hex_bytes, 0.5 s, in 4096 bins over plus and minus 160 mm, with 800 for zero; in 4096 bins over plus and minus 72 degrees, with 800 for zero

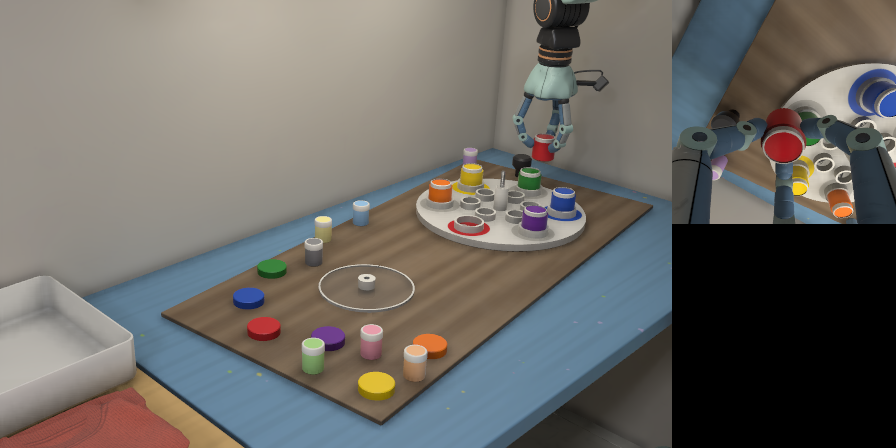R 398 516 1546, 0 100 1, -55 1 -83, 35, tips 0 -26 145, 22 13 145, -21 12 145. Base. Camera 628, 1 41 91, 100 -1 0

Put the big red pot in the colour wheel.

782D426158047FB817DC0800800800800800800800800800800800800
